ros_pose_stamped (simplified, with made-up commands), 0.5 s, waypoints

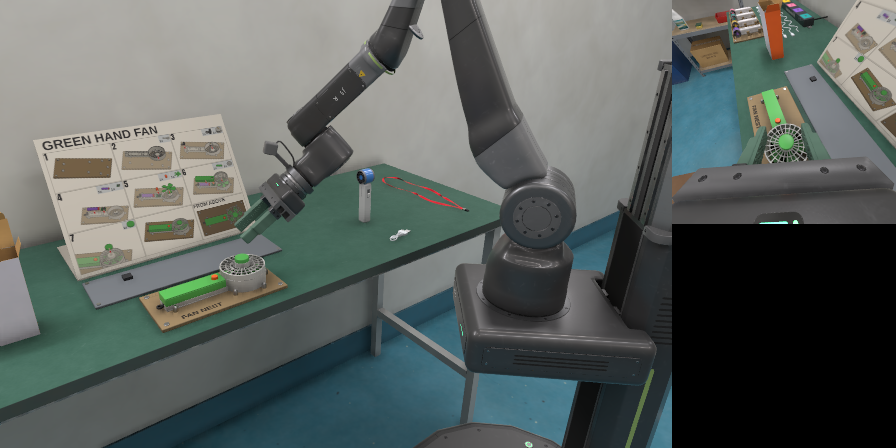R 591 -28 920, 69 37 -62, 47 -88 0, 48. Base. Camera 312 840 1335, 11 -91 -41, -99 -12 0
pose: {position: {x: 0.5912, y: -0.0279, z: 0.9201}, orientation: {x: -0.872, y: -0.219, z: -0.425, w: 0.107}}
gripper: {position: 0.0482}
base: {forward: 0.0000, left: 0.0000, turn_left: 0.000}

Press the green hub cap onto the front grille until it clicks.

pose: {position: {x: 0.5643, y: -0.0432, z: 0.9985}, orientation: {x: -0.872, y: -0.219, z: -0.425, w: 0.106}}
gripper: {position: 0.0696}
base: {forward: -0.0001, left: 0.0000, turn_left: 0.000}
